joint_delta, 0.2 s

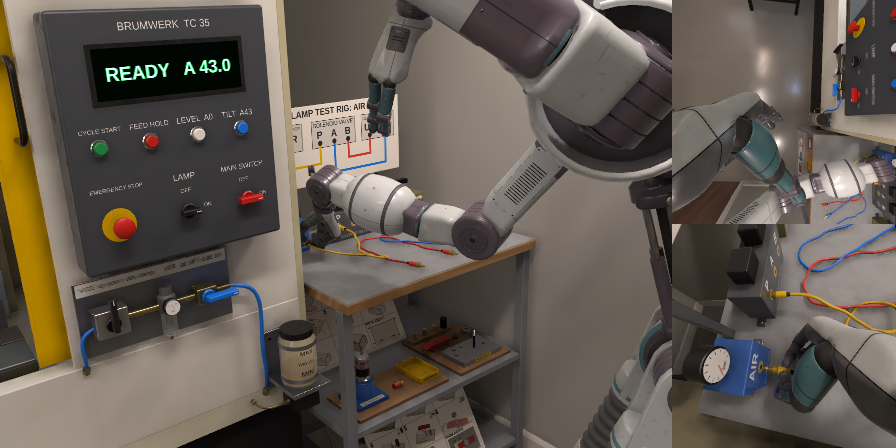R joints 46 14 4 70 -8 -83 135, 853 -484 40, 72 6 -69, -48 -67 -56, 0, tips 25 42 133, 28 70 136, 9 56 79. L joints 142 34 -96 136 -73 74 14, 427 -57 517, 24 -70 -68, -12 -71 69, 119, tips 21 14 152, 30 -130 154, 6 -130 154. Torso joints 539. Base. Camera 25 1103 645, 40 -87 -29, -91 -40 -5

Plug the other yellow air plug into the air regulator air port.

R503501500494500503500500t501508496i501492495m500500499 Lt500500500i500500500m500500500 B500500500
